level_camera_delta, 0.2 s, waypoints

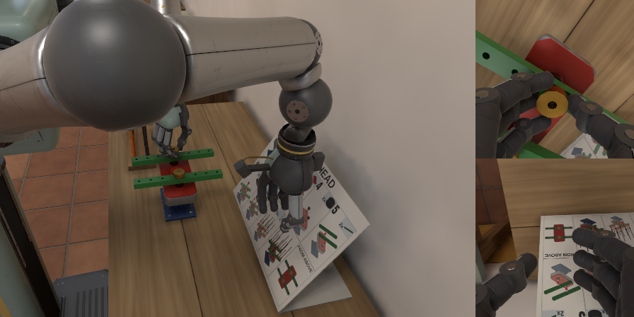R 114 459 460, -1 100 1, -30 -1 95, 34, tips 0 -26 145, 23 25 147, 0 26 147, -23 25 147. L -139 577 820, 0 100 0, 68 0 73, 24, tips 0 20 145, 23 -10 144, 0 -22 147, -23 -9 144. Base. Camera 746, 4 59 81, 100 -8 0

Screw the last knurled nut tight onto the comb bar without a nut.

R500500500500500500501t500500500i500501500m500500500r500499500 L499500500500556500484t500488495i500500500m500516495r500499500 B500500500
